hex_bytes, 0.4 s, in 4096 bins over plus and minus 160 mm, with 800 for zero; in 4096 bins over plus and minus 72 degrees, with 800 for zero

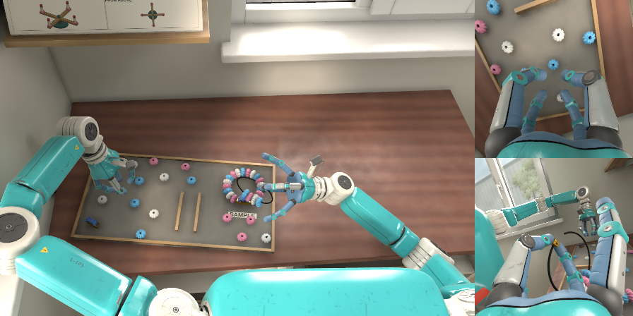R 105 880 530, -91 -35 -21, -41 83 38, 6, tips 0 -9 123, 75 0 122, 0 10 123, -75 0 122. L -264 968 582, 28 96 -5, 40 -17 -90, 32, tips 0 23 123, 23 0 123, 0 -23 123, -23 0 123. Base. Camera 1080, 3 82 57, 100 -4 0

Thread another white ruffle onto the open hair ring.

800800800800800800FFF8008008008008008008008008008008008005156629548E76CD7F4BDD800800800800800800800800800800800800800800800
